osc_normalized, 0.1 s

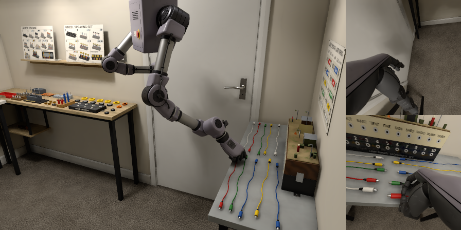R 283 -406 3, 32 26 -91, 44 -89 -10, 0, tips 15 37 107, 21 52 108, 5 44 65, -12 41 57, -27 39 53. L 90 281 137, -49 3 -87, -87 2 49, 96, tips 15 12 123, 26 -105 124, 5 -106 125, -16 -106 122, -40 -102 103. Base. Camera -380 -1298 646, 32 88 -35, 93 -35 -3

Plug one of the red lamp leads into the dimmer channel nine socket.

[-0.007, -0.047, 0.116, 0.003, 0.016, -0.112, 1.00, 0.001, -0.008, 0.008, 0.000, 0.013, 0.008, 0.000, 0.006, -0.005, 0.000, 0.000, 0.000, 0.000, 0.000, 0.000, 0.000, 0.000, 0.000, 0.000, 0.000, 0.000, -1.00, 0.000, 0.000, 0.000, 0.000, 0.000, 0.000, 0.000, 0.000, 0.000, 0.000, 0.000, 0.000, 0.000, 0.000, 0.000, 0.000, 0.000, 0.000]
